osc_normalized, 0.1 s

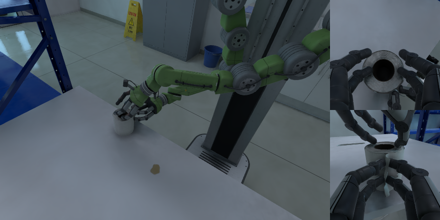R 422 -383 812, 96 -27 -7, -27 -96 0, 0, tips 18 -5 148, 18 10 148, -18 7 149, -18 -8 148. L 483 -406 872, 45 -53 -72, -76 -65 0, 46, tips 18 31 146, 18 -31 147, -18 -31 146, -18 32 146. Camera 892 69 1439, -63 -39 -67, -58 81 7

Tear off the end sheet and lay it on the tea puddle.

[-0.004, -0.003, -0.001, 0.000, 0.000, 0.000, 1.00, 0.000, 0.000, 0.000, 0.000, 0.000, 0.000, 0.000, 0.000, 0.000, 0.000, 0.000, 0.000, 0.000, 0.000, 0.000, 0.000, 0.000, 0.000, 0.26, 0.000, 0.000, 0.000, 0.000, 0.000, 0.000, 0.000, 0.000, 0.000, 0.000, 0.000, 0.000]
